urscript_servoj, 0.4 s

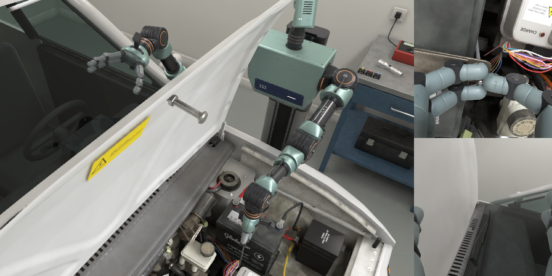R joints 79 10 72 21 -67 67, 797 -277 1474, 98 16 -7, 18 -95 26, 126, tips 0 -75 146, 12 74 147, -12 74 147. L joints 63 -6 34 -3 -92 -165, 705 174 908, 7 0 -100, 98 17 7, 0, tips 0 9 129, 12 -4 129, -12 -4 129. Torso joints 709. Camera 1393 377 2059, -63 -36 -69, -53 84 5
servoj([1.3833, 0.1748, 1.2644, 0.3687, -1.1622, 1.1639]) # right
rq_move(0) # right
set_thumb([0.000, -0.075, 0.146]) # right
set_index([0.012, 0.074, 0.147]) # right
set_middle([-0.012, 0.074, 0.147]) # right
servoj([1.0947, -0.1059, 0.5874, -0.0544, -1.6058, -2.8800]) # left
rq_move(255) # left
set_thumb([0.000, 0.009, 0.129]) # left
set_index([0.012, -0.004, 0.129]) # left
set_middle([-0.012, -0.004, 0.129]) # left
set_torso([0.709])

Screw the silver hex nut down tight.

servoj([1.3832, 0.1760, 1.2667, 0.3697, -1.1637, 1.1646]) # right
servoj([1.0790, -0.1061, 0.6281, -0.0463, -1.6312, -2.6796]) # left
rq_move(254) # left
set_thumb([0.000, 0.012, 0.129]) # left
set_index([0.012, -0.010, 0.131]) # left
set_middle([-0.012, -0.010, 0.130]) # left
